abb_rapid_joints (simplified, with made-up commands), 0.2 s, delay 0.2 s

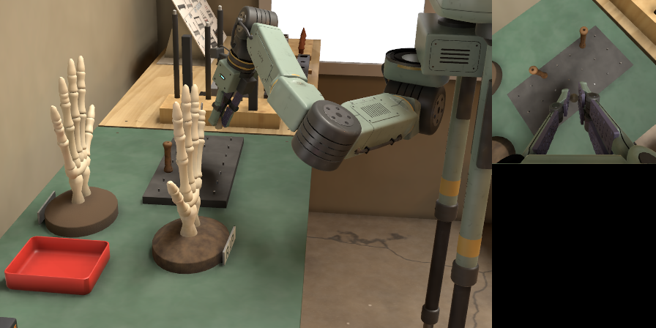R joints -66 94 64 130 84 87 -29, 647 -41 942, 36 -21 -91, -60 -80 -6, 14. Torso joints 589. Base. Camera 386 1456 1491, 12 -91 -40, -99 -14 1
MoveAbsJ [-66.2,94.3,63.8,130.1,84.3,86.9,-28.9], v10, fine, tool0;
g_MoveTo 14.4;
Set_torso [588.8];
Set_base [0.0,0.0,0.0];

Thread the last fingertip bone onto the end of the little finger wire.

MoveAbsJ [-68.7,98.6,55.8,118.1,73.4,97.8,-4.5], v300, fine, tool0;
g_MoveTo 7.4;
